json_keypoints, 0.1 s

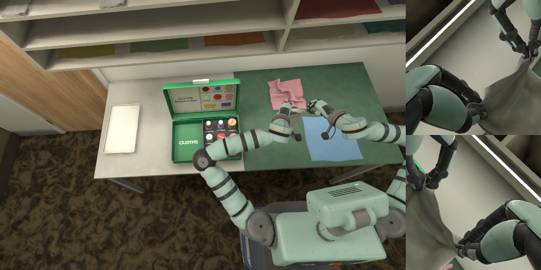R 541 -51 378, 39 20 -90, 84 31 44, 0, tips 13 34 105, 18 39 105, 7 43 105. L 541 53 377, 40 -20 -90, -84 31 -44, 0, tips 15 -37 103, 17 -48 105, 3 -42 102. Base. Camera 94 360 1209, 40 5 -92, -3 -100 -7
{"right": {"points": [494.2, -75.1, 485.3, 532.8, -54.3, 373.1, 549.6, -48.0, 381.9], "thumb": [13.0, 34.1, 105.2], "index": [18.4, 39.2, 104.5], "middle": [6.6, 42.7, 105.1]}, "left": {"points": [493.9, 76.8, 485.0, 533.0, 56.4, 373.0, 549.9, 50.2, 381.8], "thumb": [14.6, -36.6, 102.7], "index": [17.3, -48.0, 105.4], "middle": [3.4, -41.5, 101.6]}, "base": [0.0, 0.0, 0.000]}

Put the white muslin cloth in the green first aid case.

{"right": {"points": [494.2, -75.2, 485.3, 532.8, -54.4, 373.1, 549.6, -48.2, 381.9], "thumb": [16.4, 65.5, 88.5], "index": [14.9, 21.3, 94.5], "middle": [4.4, 32.7, 99.7]}, "left": {"points": [493.8, 77.2, 485.1, 533.0, 56.9, 373.1, 549.9, 50.7, 381.9], "thumb": [16.2, -59.0, 90.5], "index": [16.2, -28.7, 96.5], "middle": [3.7, -38.9, 100.2]}, "base": [0.0, 16.9, 0.000]}
